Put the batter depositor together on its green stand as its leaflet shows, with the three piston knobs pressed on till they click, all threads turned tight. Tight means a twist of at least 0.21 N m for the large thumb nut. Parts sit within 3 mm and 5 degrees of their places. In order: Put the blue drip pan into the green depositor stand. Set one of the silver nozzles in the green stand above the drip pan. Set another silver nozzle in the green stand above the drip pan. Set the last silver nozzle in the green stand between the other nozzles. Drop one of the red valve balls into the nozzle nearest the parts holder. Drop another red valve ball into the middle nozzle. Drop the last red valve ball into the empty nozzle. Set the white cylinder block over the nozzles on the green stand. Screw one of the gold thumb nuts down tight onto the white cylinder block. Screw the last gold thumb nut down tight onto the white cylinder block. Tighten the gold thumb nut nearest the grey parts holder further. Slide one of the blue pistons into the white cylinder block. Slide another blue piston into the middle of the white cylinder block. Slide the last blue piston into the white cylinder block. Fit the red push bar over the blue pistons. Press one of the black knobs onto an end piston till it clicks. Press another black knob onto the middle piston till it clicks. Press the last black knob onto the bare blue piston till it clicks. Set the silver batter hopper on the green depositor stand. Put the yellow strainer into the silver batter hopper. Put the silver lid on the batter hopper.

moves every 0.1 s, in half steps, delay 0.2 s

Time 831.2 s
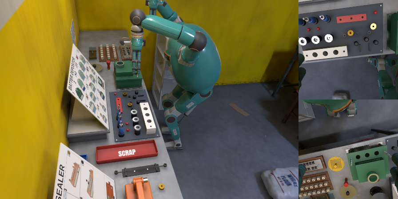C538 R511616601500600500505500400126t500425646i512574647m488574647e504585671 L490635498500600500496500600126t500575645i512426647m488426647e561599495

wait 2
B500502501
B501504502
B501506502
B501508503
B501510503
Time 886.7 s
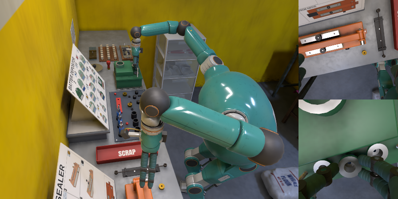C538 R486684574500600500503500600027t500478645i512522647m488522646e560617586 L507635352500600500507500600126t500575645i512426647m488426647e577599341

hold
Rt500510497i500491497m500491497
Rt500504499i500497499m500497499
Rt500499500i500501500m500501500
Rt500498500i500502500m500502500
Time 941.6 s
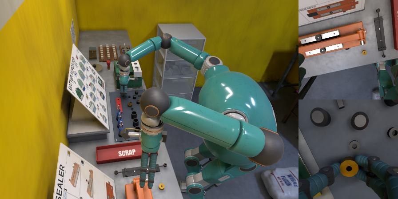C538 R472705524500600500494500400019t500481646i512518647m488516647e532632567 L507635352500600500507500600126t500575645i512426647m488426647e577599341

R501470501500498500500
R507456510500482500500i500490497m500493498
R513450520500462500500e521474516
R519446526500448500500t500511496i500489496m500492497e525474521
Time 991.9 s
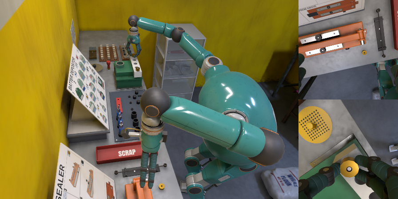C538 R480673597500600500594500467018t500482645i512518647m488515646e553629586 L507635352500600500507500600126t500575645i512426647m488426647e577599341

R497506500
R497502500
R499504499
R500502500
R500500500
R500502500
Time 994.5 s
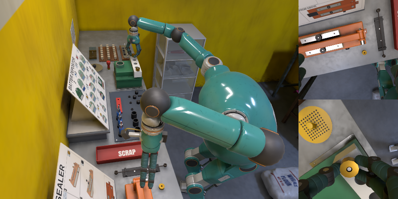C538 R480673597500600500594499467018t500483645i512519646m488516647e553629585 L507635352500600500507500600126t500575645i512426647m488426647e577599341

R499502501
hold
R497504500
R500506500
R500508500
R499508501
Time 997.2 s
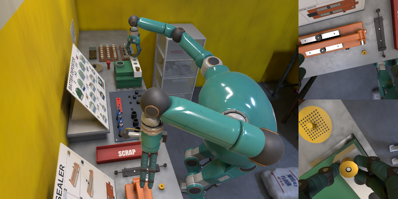C538 R481673597500600500594500467018t500481645i512517646m488515646e554629586 L507635352500600500507500600126t500575645i512426647m488426647e577599341

R502504496
R500502497
R500500497
R500502497
R500504497
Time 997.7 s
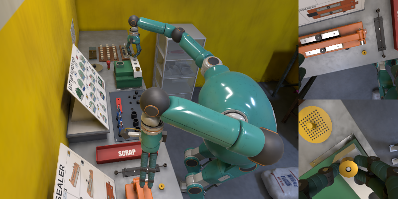C538 R481673597500600500594500467018t500481645i512517646m488515646e554629586 L507635352500600500507500600126t500575645i512426647m488426647e577599341

R499506499
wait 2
R497506497
R496504496
R495504494
R493502495
R496500498
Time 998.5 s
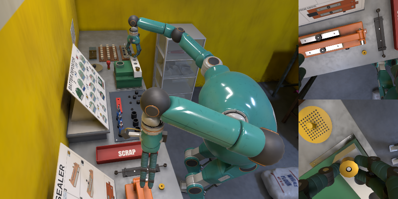C538 R480673597500600500594500466018t500482645i512518646m488515646e553629586 L507635352500600500507500600126t500575645i512426647m488426647e577599341

R497502500
R499504499
R499506499
hold
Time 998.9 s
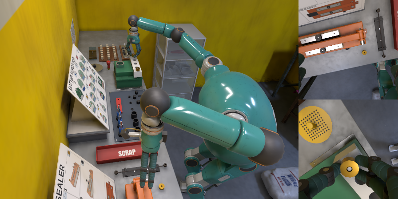C538 R480673597500600500594500467018t500482645i512518646m488516647e553629586 L507635352500600500507500600126t500575645i512426647m488426647e577599341

hold
R494504500
hold
R493504498
R493502501
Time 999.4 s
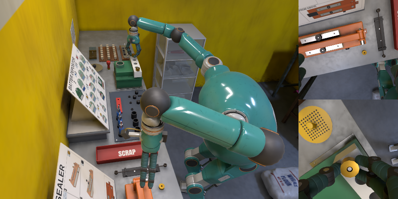C538 R480673597500600500594500467018t500483645i512519646m488516647e552629585 L507635352500600500507500600126t500575645i512426647m488426647e577599341

R497502500
R499504501
R499506501
hold
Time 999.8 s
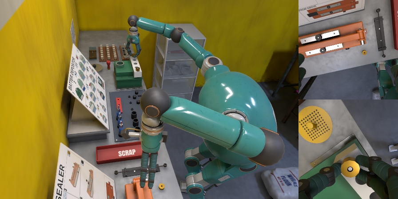C538 R480673597500600500594500467018t500483645i512519647m488517647e552629585 L507635352500600500507500600126t500575645i512426647m488426647e577599341

R499508501
R499506501
R498504504
R497504506
R498502507
R501502504
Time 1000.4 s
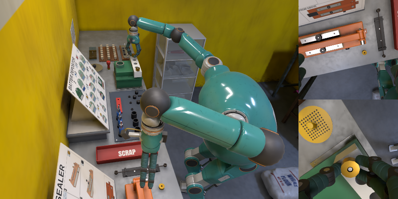C538 R480673597500600499594499467018t500483645i512519647m488517647e552629585 L507635352500600500507500600126t500575645i512426647m488426647e577599341

hold
R501506504
R501506501
R501508501
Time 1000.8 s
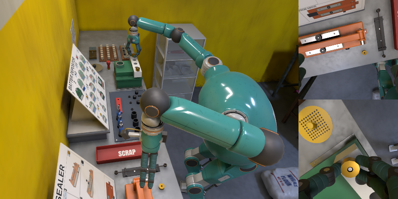C538 R480673597500600499594500467018t500483645i512519646m488517647e553629586 L507635352500600500507500600126t500575645i512426647m488426647e577599341

R501508504
R503506506
R504504504
R503506503
hold
R503508503
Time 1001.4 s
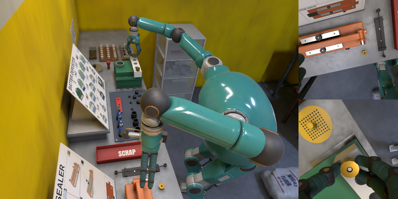C538 R480673597500600500594500467018t500482645i512518646m488516647e553629586 L507635352500600500507500600126t500575645i512426647m488426647e577599341

R501510501
R503508503
R504506504
hold
R503506503
hold
R500508503
hold
R503506503
R506504503
R508504503
R508502503
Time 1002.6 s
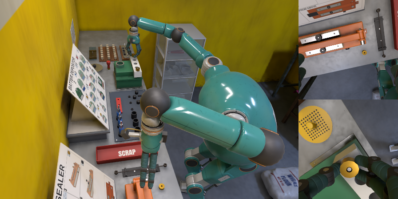C538 R480673597500600500594500467018t500482645i512518646m488516646e553629586 L507636352500600500507500600126t500575645i512426647m488426647e577599341

R504500502
R501504501
hold
R501506501
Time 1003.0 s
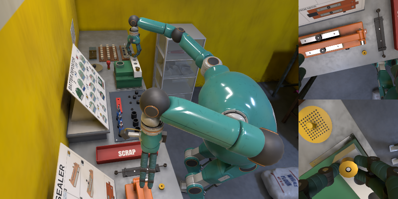C538 R481673597500600500594500467018t500481645i512517646m488515646e554629586 L507636352500600500507500600126t500575645i512426647m488426647e577599341

R501508501
hold
R504506502
R506504497
hold
R506502497
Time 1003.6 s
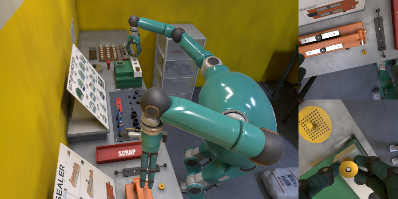C538 R481673597499600500594500467018t500481645i512517646m488514646e554629586 L507636352500600500507500600126t500575645i512426647m488426647e577599341

R504500496i500493498m500495498
R501502499
R499504499
R501506499
R501506499
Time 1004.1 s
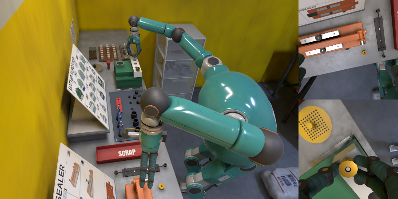C538 R481673597500600500594500467018t500481645i512517646m488514646e554629586 L507635352500600500507500600126t500575645i512426647m488426647e577599341

R501508499
R500506497
R500504497
hold
R499504499
R500506500
hold
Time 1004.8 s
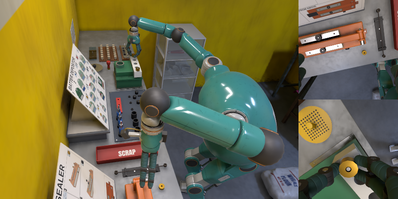C538 R480673597500600500594500467018t500481645i512517646m488515646e553629586 L507635352500600500507500600126t500575645i512426647m488426647e577599341

R499508499
R499506496
R499504496
R499504499
R499506499
R500506500
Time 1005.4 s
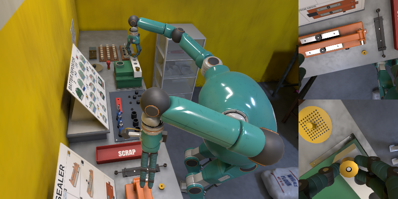C538 R480673597500600500594500467018t500482645i512518646m488515646e553629586 L507635352500600500507500600126t500575645i512426647m488426647e577599341

hold
R499508499
R497506497
R496504496
R499504499
hold
R499506499
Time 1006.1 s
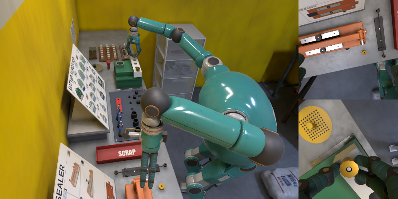C538 R480673597500600500594500467018t500482645i512518646m488515646e553630586 L507635352500600500507500600126t500575645i512426647m488426647e577599341

R500508500
hold
R496506498
R494504497
R493504495
R493504495
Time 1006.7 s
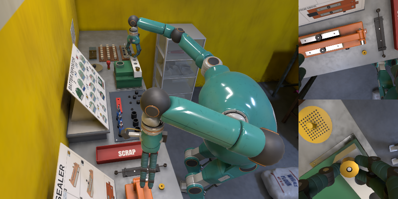C538 R480673597500600500594500467018t500482645i512518647m488516646e553630586 L507635352500600500507500600126t500575645i512426647m488426647e577599341

R494502497
R496502498i500489497m500492498
R497504500
R497506500
R499508499
hold
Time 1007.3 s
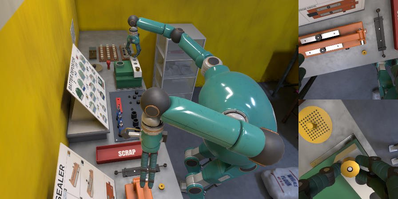C538 R480673597500600500594500467018t500483645i512519647m488516647e552630586 L507635352500600500507500600126t500575645i512426647m488426647e577599341

R494504500
R492504500
R492504500
R492502500
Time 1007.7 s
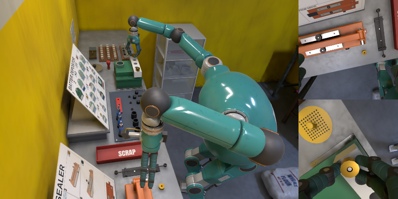C538 R480673597501600500594499467018t500483645i512519647m488516647e552630585 L507635352500600500507500600126t500575645i512426647m488426647e577599341

R496502501
R499504501
hold
R497506500
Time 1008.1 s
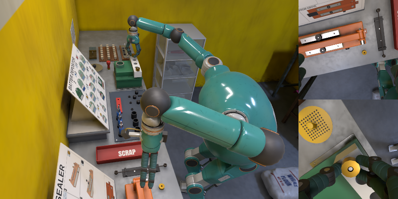C538 R480673597501600500594499467018t500484645i512519647m488517647e552630585 L507635352500600500507500600126t500575645i512426647m488426647e577599341

hold
hold
R497504500500522500500t500510496i500488496m500490497
R499504501501548501500t500511496i500487496m500489497
R499506501501578501500
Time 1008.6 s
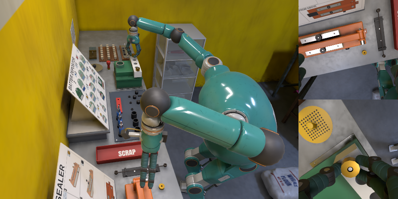C538 R480673597501600500592499461018t500483645i512519647m488517647e552630585 L507635352500600500507500600126t500575645i512426647m488426647e577599341

R499504501501602501500
R499504501501614501500e501498501
R499506501501616501500
R497506500501618501500
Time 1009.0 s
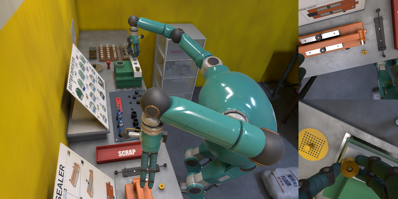C538 R480673597500600500546500411017t500483645i512518647m488516647e553630586 L507635352500600500507500600126t500575645i512426647m488426647e577599341

R497506500501618501500e500498500
R497506500500616500500t500513495m500491497
R499506499500616500500
R499506499501616501500
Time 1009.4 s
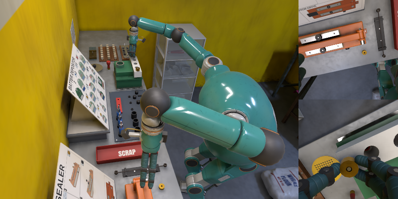C538 R481674597500600500453500412017t500482645i512518647m488515647e553629586 L507635352500600500507500600126t500575645i512426647m488426647e577599341

R499504499501616501500e501496501
R497504497501616501500
R497506497501618501500
R496506498500618500500e497498497
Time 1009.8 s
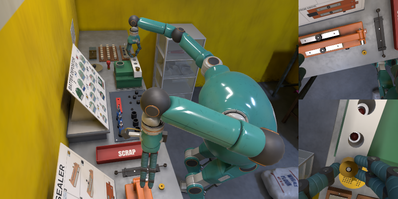C538 R481674597500600501402500478017t500481645i512517646m488515647e554629586 L507635352500600500507500600126t500575645i512426647m488426647e577599341

R496504498500616500500
R494506497501616501500
R494506497501616501500i500491497m500493498
R494504497501616501500e497494497
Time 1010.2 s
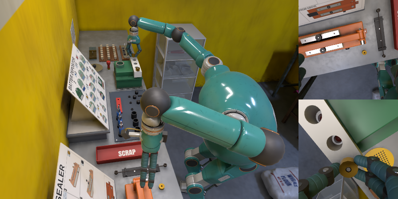C538 R481674597500600500420500560017t500481645i512517646m488515647e554629586 L507635352500600500507500600126t500575645i512426647m488426647e577599341

R494506497501616501500
R493506498501616501500
R493504498501616501500
R492506500501616501500e496494496
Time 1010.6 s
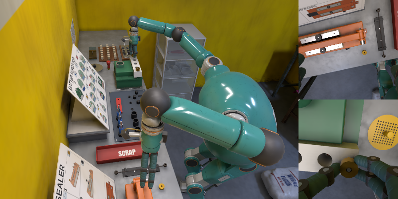C538 R481674596500600500483500599018t500482645i512517646m488515647e553628586 L507635352500600500507500600126t500575645i512426647m488426647e577599341

R492506500501616501500
R493504501501618501500
R493506501501618501500i500489496m500490496
R494506503501616501500
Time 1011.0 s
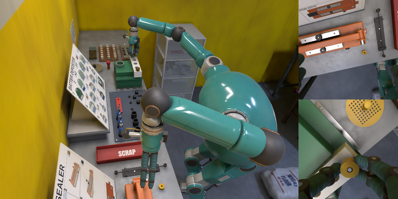C538 R480674596501600500564499577017t500483645i512518647m488516647e553627585 L507635352500600500507500600126t500575645i512426647m488426647e577599341

R494504503501608501500
R494504503501568501500
R496504501501526501500
hold
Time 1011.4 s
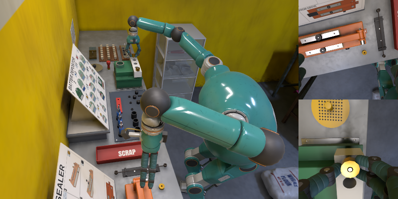C538 R480674596501600500599499517017t500483645i512519647m488517647e553628585 L507635352500600500507500600126t500575645i512426647m488426647e577599341

hold
R499500501500500500500
hold
hold
hold
R500500500500500500500
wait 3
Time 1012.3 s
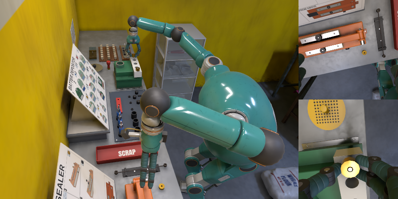C538 R480674596501600500599499515017t500483645i512519647m488516647e553628585 L507635352500600500507500600126t500575645i512426647m488426647e577599341

Rt500511496m500490497
R499504501t500505498i500494498m500495499
R497506500499498501500t500499500i500501500m500501500
R497506500499488501500t500498500i500502500m500502500
R497506500500472500500t500497500i500503500m500503500
R499504501500436500500t500496500i500503500m500503500
R500502500500400500500t500494500i500505500m500506500
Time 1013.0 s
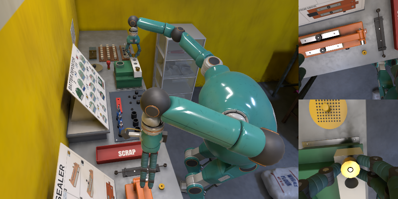C538 R480674596500600500597500524022t500481645i512522647m488519647e553628585 L507635352500600500507500600126t500575645i512426647m488426647e577599341

R501500501499384499500m500506499
R500500500499382499500i500501500m500505499e499498499
R501500499499382499500t500498500m500502499
R501500499500380500500m500499500
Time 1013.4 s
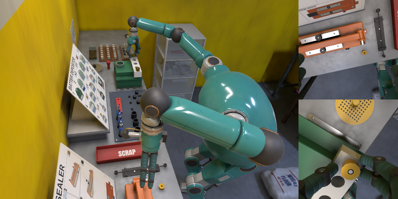C538 R480674596501600500550500587033t500476645i512526647m488525647e553629585 L507635352500600500507500600126t500575645i512426647m488426647e577599341

R503500500500380500500
R501500501499382499500
R501500501499382499500e500496500
R500500500499380499500
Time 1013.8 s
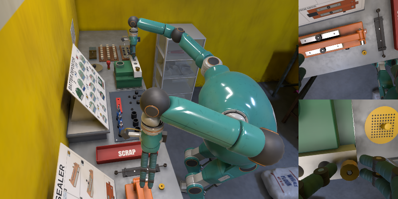C538 R480674596500600501464499593034t500474645i512525647m488525646e553630586 L507635352500600500507500600126t500575645i512426647m488426647e577599341

R501500501499380499500
R501502501499382499500
R501500501499382499500
R501498501499382499500e500498500
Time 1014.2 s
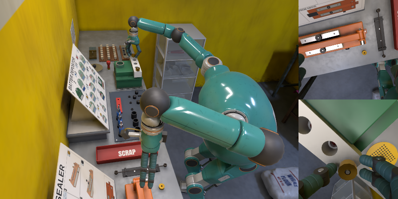C538 R480675597500600500405500530033t500474645i512525647m488524646e553630586 L507635352500600500507500600126t500575645i512426647m488426647e577599341

R500500503499382499500
R499500501499382499500
R499502501499380499500
R499500501500380500500e500496500
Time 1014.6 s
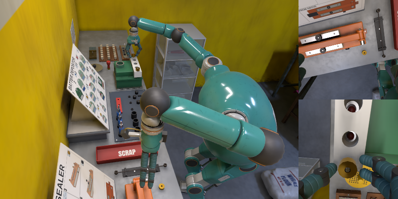C538 R480674597500600500416500446033t500474645i512525647m488524646e553630586 L507635352500600500507500600126t500575645i512426647m488426647e577599341

R499500501500382500500
R499500499499382499500
R499500499499380499500
R499500501499380499500
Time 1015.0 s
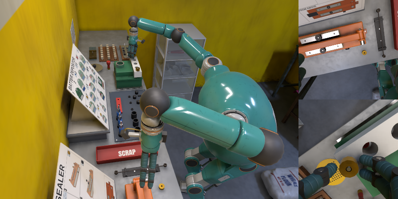C538 R480674597500600500489500401033t500474645i512525647m488524646e553630586 L507635352500600500507500600126t500575645i512426647m488426647e577599341

R499500501499382499500e500498497
R499500499499382499500
R499500499500382500500
R499502499499390499500
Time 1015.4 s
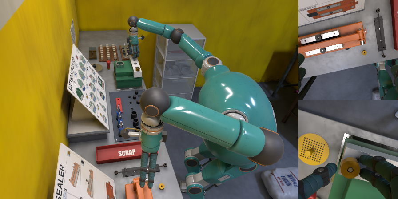C538 R480674597500600500571500429033t500474645i512525647m488524646e552630586 L507635352500600500507500600126t500575645i512426647m488426647e577599341

R499500499499430499500
R499500499500474500500
hold
R501500501
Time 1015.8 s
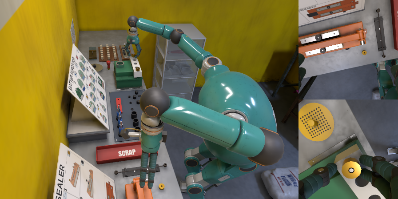C538 R479674597500600500597500475033t500474645i512525647m488524646e552631586 L507635352500600500507500600126t500575645i512426647m488426647e577599341

hold
hold
Rt500504500i500494499m500495500
R500500500500502500500
Rt500504500i500494500m500495500
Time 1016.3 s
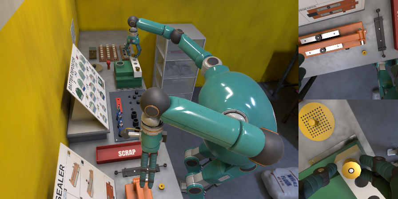C538 R480674597500600500597500475033t500474645i512525647m488524646e552631586 L507635352500600500507500600126t500575645i512426647m488426647e577599341

R500500500500504500500t500504500i500495500m500498500
R500500500500506500500t500504500i500501500m500501500
R500500500500508500500t500504501m500501500
R497500500500516500500t500504501
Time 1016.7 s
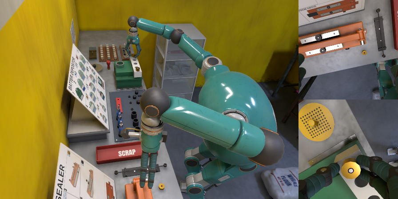C538 R480674597500600500596500473024t500480645i512520647m488521647e552631586 L507635352500600500507500600126t500575645i512426647m488426647e577599341

R500500500500530500500t500505500
R500500500500564500500t500506500e501494499
R501500501501598501500t500503498i500498499m500498499
R501500501501614501500t500506497i500494498m500495498
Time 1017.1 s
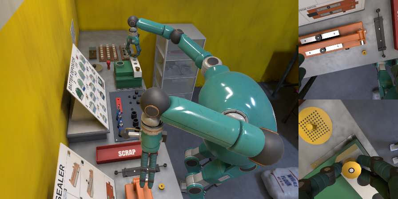C538 R480674597500600500589500455021t500484646i512522647m488522647e552631586 L507635352500600500507500600126t500575645i512426647m488426647e577599341

R503500500501616501500t500509496i500491498m500493498
R501498499501618501500t500511496m500493498e506492500
R501498499500618500500t500512495i500491498
R503498497500618500500t500513494i500491497m500494498
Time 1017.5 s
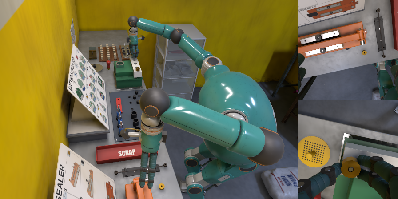C538 R480675597500600500526500404018t500484646i512521646m488518645e553630586 L507636352500600500507500600126t500575645i512426647m488426647e577599341

R502498496501618501500t500514494i500490497
R500498494501618501500
R500498494500618503500e504494502
R497498494500618503500
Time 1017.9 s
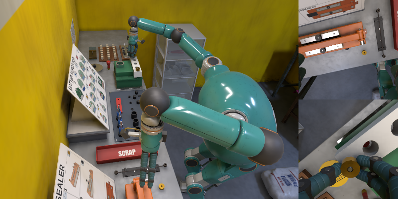C538 R481675598500600500442500419018t500484646i512520646m488517645e553630586 L507635352500600500507500600126t500575645i512426647m488426647e577599341

R496498493501616501500
R495498494501616501500
R493498493501618501500
R492498494500618503500e499490496
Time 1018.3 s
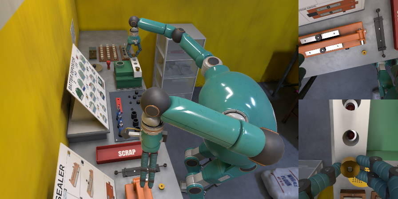C538 R481675597500600501400500493018t500484646i512520646m488516645e554630587 L507635352500600500507500600126t500575645i512426647m488426647e577599341

R492496494500618503500e496488496
R492496497501618501500
R490498498503618503500
R490496498503618503500
